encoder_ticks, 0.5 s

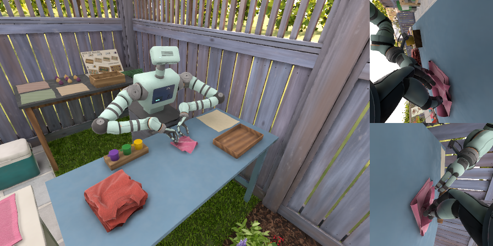R joints 48 73 -56 140 41 -42 -1, 437 -117 32, 66 8 -75, -6 100 6, 0, tips 11 46 102, 18 36 103, 2 41 105. L joints 79 44 -90 139 23 -83 47, 411 -11 36, 77 -1 -64, -1 100 -3, 27, tips 13 -19 104, 17 -59 105, 3 -59 105. Torso joints 141. Base. Camera 1177 -715 775, -63 57 -53, 65 76 4
2595,2876,1416,3640,2512,1569,2038,0,11,46,102,18,36,103,2,41,105,2949,2547,1028,3627,2309,1105,2579,27,13,-19,104,17,-59,105,3,-59,105,141,0,0,2048

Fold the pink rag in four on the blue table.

2595,2876,1417,3640,2512,1569,2038,0,16,63,93,15,23,95,4,34,101,2991,2577,1073,3675,2427,1096,2585,27,13,-19,104,17,-59,105,3,-60,105,141,0,0,2048
